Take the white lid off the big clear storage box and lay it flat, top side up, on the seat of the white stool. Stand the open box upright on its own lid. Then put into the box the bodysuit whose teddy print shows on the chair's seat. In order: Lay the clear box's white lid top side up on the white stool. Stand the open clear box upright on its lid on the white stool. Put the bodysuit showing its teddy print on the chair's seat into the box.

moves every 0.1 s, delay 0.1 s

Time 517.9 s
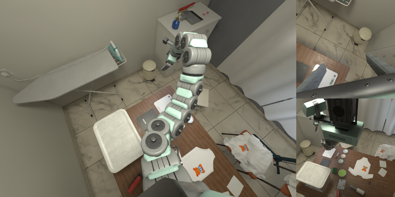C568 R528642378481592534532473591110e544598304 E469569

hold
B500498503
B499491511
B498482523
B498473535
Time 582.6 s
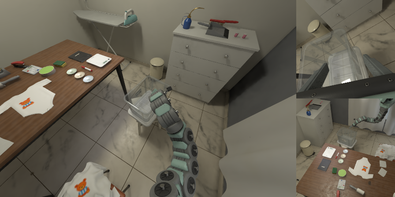C554 R524655370520575563576528442095e538624285 E460554

B494499535
B493499545
B492498554
R499500500 B491498562
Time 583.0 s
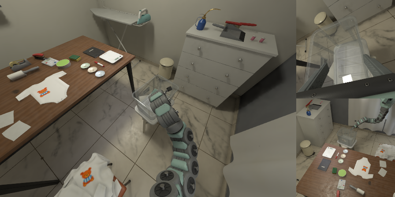C554 R524655370520575563576528442095e540624285 E460554

B490498569
B489497573
B488497576
B488497577
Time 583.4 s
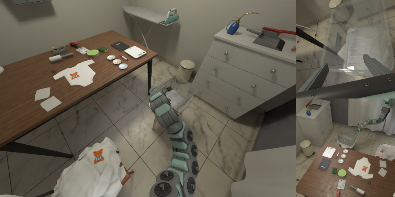C554 R523655370520575563576528442095e540624285 E460554

B489497576
B489498573
B490498569
R500500499500500500500 B491498564
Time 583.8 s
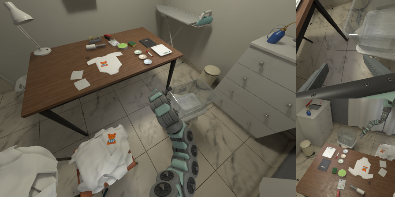C554 R523655370520575563576528442095e540624285 E460554

B492498556
B493498547
B494499537
B496499527
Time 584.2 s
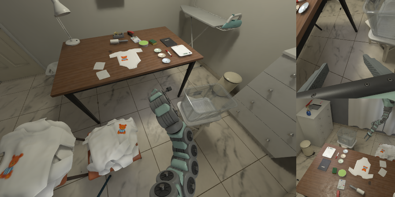C554 R523655370521575563576528442095e539624285 E460554

B498500515
hold
hold
R494504499500498499500 B500500500
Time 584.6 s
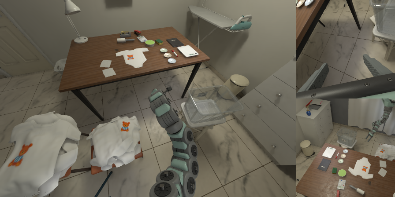C554 R523655370521575563576528442095e538624285 E460554

R486509498500496499500
R475516495499494498500
R467522493499492497500
R459527489499490496500e483519493
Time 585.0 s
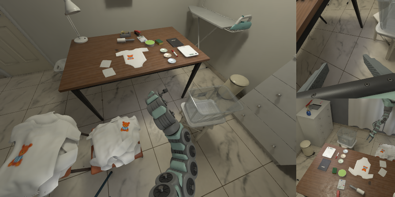C554 R516660369518575563581525447095e536626284 E460554

R454529486499488496500
R453530483499488496500
R453528481500489496500
R453528478500489496500
